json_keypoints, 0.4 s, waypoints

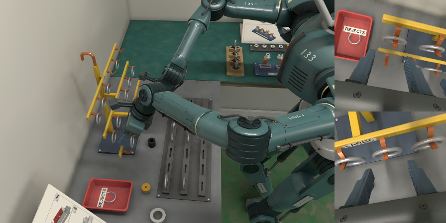R 599 -47 104, 50 -2 -87, -7 -100 -1, 56. L 647 149 200, 50 -4 -87, -7 -100 0, 48. Base. Camera 459 794 969, 5 -70 -72, -100 -4 -4
{"right": {"points": [540.1, -44.5, 207.9, 602.3, -9.5, 104.3, 596.7, -85.2, 103.2]}, "left": {"points": [587.5, 154.0, 303.8, 644.5, 115.3, 199.8, 649.6, 183.5, 199.7]}, "base": [0.0, 0.0, 0.000]}

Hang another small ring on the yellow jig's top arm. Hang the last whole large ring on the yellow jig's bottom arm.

{"right": {"points": [402.9, 3.5, 197.8, 464.3, 30.6, 93.8, 459.7, -29.7, 93.0]}, "left": {"points": [471.2, 200.4, 220.0, 528.2, 155.9, 116.1, 534.2, 236.1, 116.2]}, "base": [-0.2, 0.1, 0.000]}
